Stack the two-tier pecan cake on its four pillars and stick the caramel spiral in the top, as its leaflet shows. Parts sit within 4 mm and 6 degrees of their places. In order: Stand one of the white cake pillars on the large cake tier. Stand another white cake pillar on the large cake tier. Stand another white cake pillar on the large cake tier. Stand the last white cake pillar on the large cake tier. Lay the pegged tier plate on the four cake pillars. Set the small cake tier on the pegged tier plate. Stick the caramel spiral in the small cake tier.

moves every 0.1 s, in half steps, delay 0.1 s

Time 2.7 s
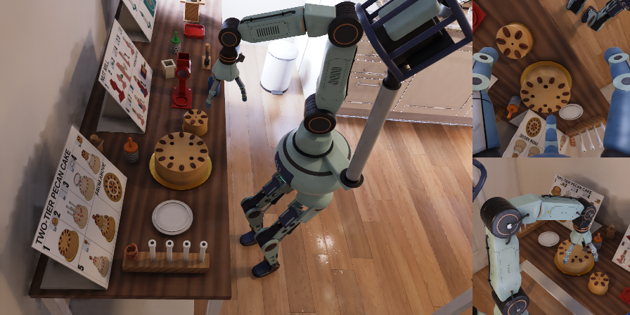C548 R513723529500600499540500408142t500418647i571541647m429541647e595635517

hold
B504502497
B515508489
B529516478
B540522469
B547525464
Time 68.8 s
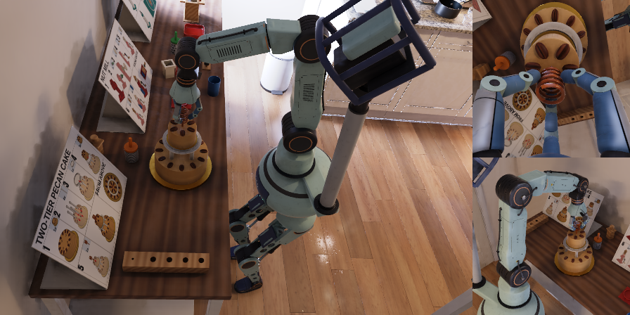C548 R480722494497600502561504421030t500475645i520512647m481511646e566635492

R500512500
R500512500
R500510500
R500508500
hold
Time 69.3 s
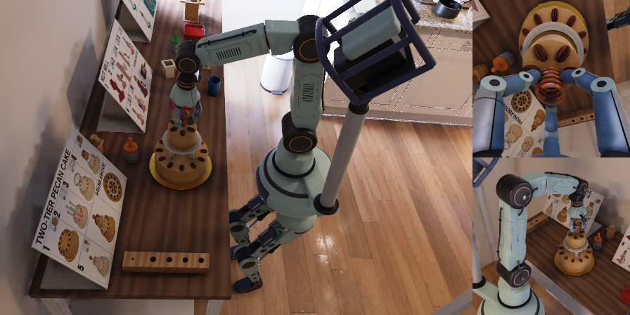C548 R480725494497600502561504421030t500475645i520512647m481511646e566635492

hold
R500498500t500505498i487495495m512496495
Rt500502499i495498498m505498498
R500496500t500499500i501500500m499500500
R500494500t500497500i502501500m498502500
R500478500t500495500i504502500m496503500
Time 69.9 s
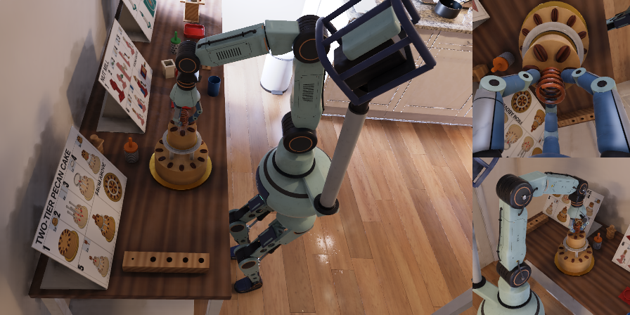C548 R480725494497600502561504421032t500474645i521512647m481511646e566635492

R500458500t500485501i514508500m485509500
R503434501t500483501i518510500m481511500
R507418502i514508500
R526414501m492504500
R548414501
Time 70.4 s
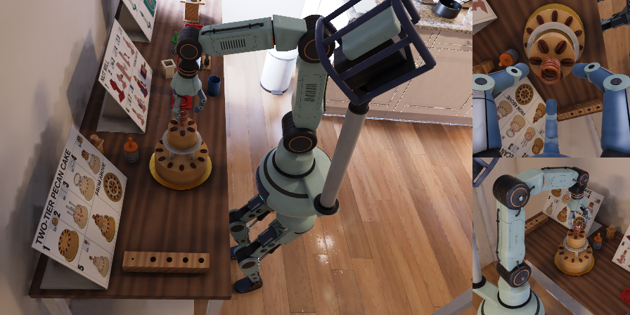C548 R481711494496600502561504421070t500456647i537521647m463521647e570635492

R563432501
R565454501
R550472502
R533484502
R517492500
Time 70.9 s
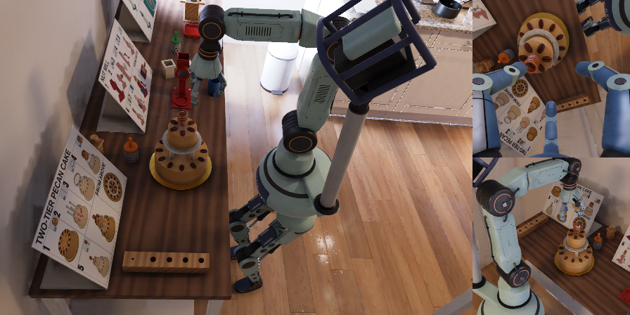C548 R496695494496600502561504421074t500455646i539523647m461522647e585634492

hold
hold
R498502501
hold
hold
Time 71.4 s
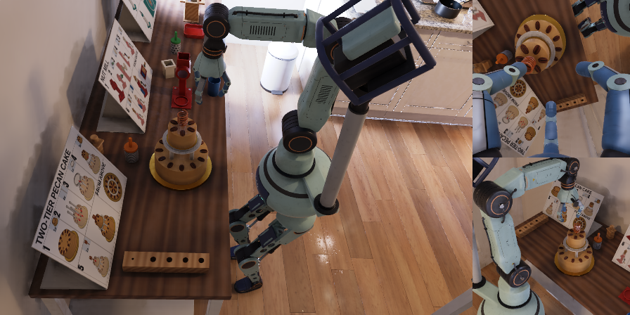C548 R498694494496600502561504421074t500455646i539523647m461522647e587634492

hold
hold
hold
hold
hold
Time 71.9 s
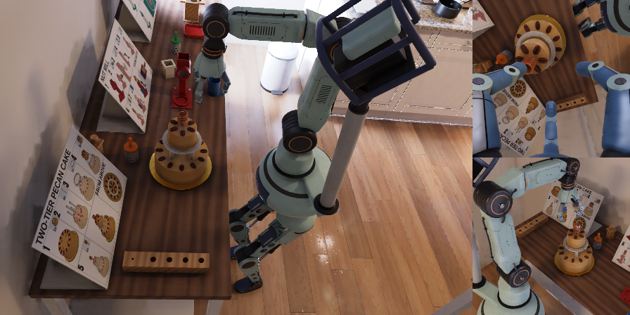C548 R498694494496600502561504421074t500455646i539523647m461522647e587634492

hold
hold
hold
hold
hold
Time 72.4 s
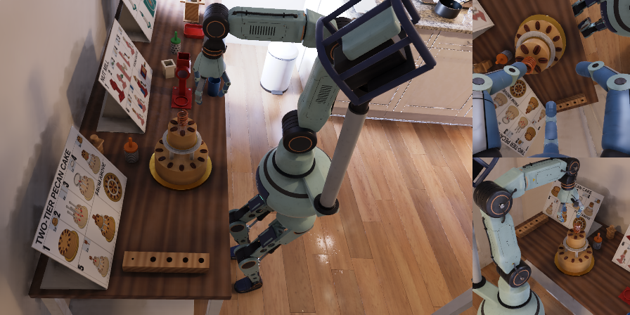C548 R498694494496600502561504421074t500455646i539523647m461522647e587634492

done
